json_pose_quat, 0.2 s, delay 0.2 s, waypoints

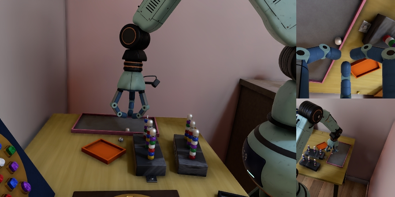R 439 -44 883, -2 15 -99, -7 99 15, 18, tips 0 -17 132, 15 8 132, -15 9 132. Base. Camera 344 601 1150, 6 -95 -29, -99 -9 9
{"arm": {"position": [0.439, -0.044, 0.883], "rotation": [0.006, 0.037, -0.996, -0.075], "gripper": 0.018, "thumb": [0.000, -0.017, 0.132], "index": [0.015, 0.008, 0.132], "middle": [-0.015, 0.009, 0.132]}, "base": [0.000, 0.000, 0.000]}

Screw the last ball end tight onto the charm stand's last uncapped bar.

{"arm": {"position": [0.444, -0.055, 0.851], "rotation": [-0.002, 0.080, -0.994, -0.080], "gripper": 0.019, "middle": [-0.015, 0.010, 0.132]}}
